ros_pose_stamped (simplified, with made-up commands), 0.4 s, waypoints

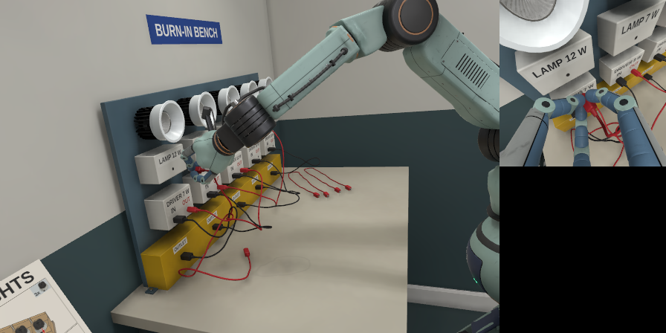R 654 220 1078, 80 -37 -47, -60 -55 -59, 4, tips 0 -5 143, 13 5 146, -11 4 146. Base. Camera 180 926 1298, 41 -87 -27, -91 -39 -13
pose: {position: {x: 0.6542, y: 0.2205, z: 1.0779}, orientation: {x: -0.719, y: 0.469, z: -0.508, w: 0.076}}
gripper: {position: 0.0043}
thumb: {thumb_x: 0.0000, thumb_y: -0.0047, thumb_z: 0.1435}
index: {index_x: 0.0130, index_y: 0.0054, index_z: 0.1457}
middle: {middle_x: -0.0110, middle_y: 0.0036, middle_z: 0.1457}
base: {forward: 0.0000, left: 0.0000, turn_left: 0.000}

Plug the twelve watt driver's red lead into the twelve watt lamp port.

pose: {position: {x: 0.6687, y: 0.2223, z: 1.0799}, orientation: {x: -0.715, y: 0.463, z: -0.518, w: 0.082}}
gripper: {position: 0.0078}
thumb: {thumb_x: 0.0000, thumb_y: 0.0079, thumb_z: 0.1356}
index: {index_x: -0.0104, index_y: -0.0060, index_z: 0.1303}
middle: {middle_x: 0.0123, middle_y: -0.0071, middle_z: 0.1293}
base: {forward: -0.0001, left: -0.0004, turn_left: 0.000}
